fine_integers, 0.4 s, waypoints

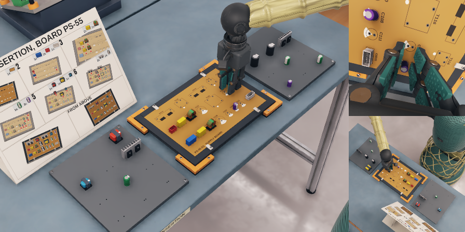R 708 -126 43, 0 0 -100, 100 9 0, 20. Camera -68 724 1102, 53 -44 -72, -63 -77 0
70781,-12635,4295,-21231,-23151,44,1966

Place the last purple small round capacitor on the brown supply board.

70785,-12598,5422,-21226,-23149,55,1910
